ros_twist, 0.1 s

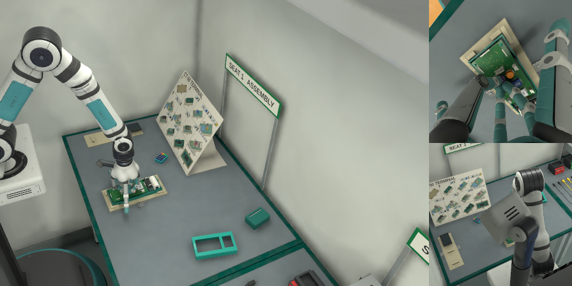R 440 -75 46, 0 0 -100, 100 -1 0, 5, tips 0 -9 146, 109 -35 133, 7 8 147, -7 9 147, -113 -37 129. Base. Camera 182 -1125 1182, 40 66 -64, 88 -46 7

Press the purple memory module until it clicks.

twist: {linear: {x: -0.004, y: -0.001, z: -0.024}, angular: {x: 0.00, y: 0.00, z: 0.00}}
gripper: {position: 0.005}
thumb: {thumb_x: 0.000, thumb_y: 0.000, thumb_z: 0.000}
index: {index_x: 0.000, index_y: 0.000, index_z: 0.000}
middle: {middle_x: 0.000, middle_y: 0.000, middle_z: 0.000}
ring: {ring_x: 0.000, ring_y: 0.000, ring_z: 0.000}
little: {little_x: 0.000, little_y: 0.000, little_z: 0.000}
cmd_vel: {linear: {x: 0.000, y: 0.000}, angular: {z: 0.00}}
